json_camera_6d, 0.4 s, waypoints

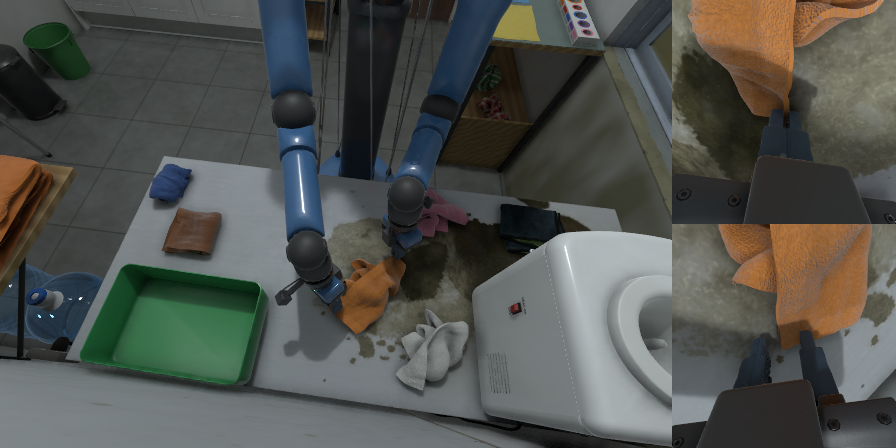R -11 191 752, 19 63 75, 66 48 -58, 30. L 164 75 817, 8 61 79, -49 -67 57, 3. Base. Camera 1540, 2 -46 -89
{"right": {"position": [-0.011, 0.191, 0.752], "rotation": [0.726, -0.607, 0.324, 0.660, 0.483, -0.575], "gripper": 0.030}, "left": {"position": [0.164, 0.075, 0.817], "rotation": [-0.869, 0.429, -0.245, -0.488, -0.665, 0.565], "gripper": 0.003}, "base": [0.000, 0.000, 0.000]}

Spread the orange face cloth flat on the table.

{"right": {"position": [-0.010, 0.192, 0.752], "rotation": [0.729, -0.604, 0.321, 0.659, 0.493, -0.568], "gripper": 0.030}, "left": {"position": [0.165, 0.074, 0.817], "rotation": [-0.869, 0.429, -0.245, -0.488, -0.666, 0.565], "gripper": 0.005}, "base": [0.000, 0.000, 0.000]}
